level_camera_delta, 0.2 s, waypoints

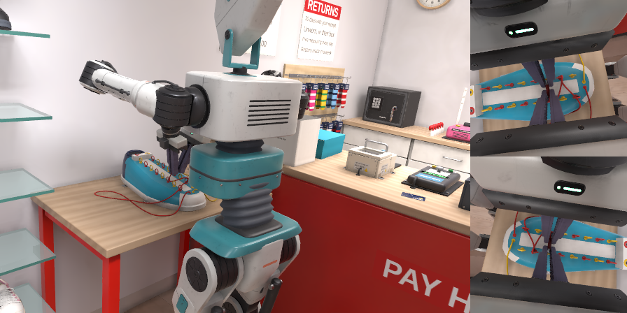R -172 475 1463, -32 94 -14, -74 -15 66, 7. L -196 475 1437, 6 95 30, 73 16 -66, 7. Base. Camera 1357, 3 26 96, 100 -10 0

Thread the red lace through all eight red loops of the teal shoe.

R500500500500500500513 L500500500500500500493
